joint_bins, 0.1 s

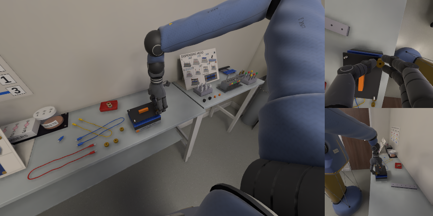R joints 125 42 -122 125 -70 17 -22, 626 -221 119, 0 -1 -100, -98 -19 1, 12, tips 0 -18 177, 15 16 178, -15 19 178. Torso joints 617. Base. Camera 134 -40 590, 69 -29 -66, -39 -92 0

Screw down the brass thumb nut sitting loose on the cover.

127 129 130 128 127 128 163 0 128 128 128 128 128 128 128 128 128 128 128 128 128
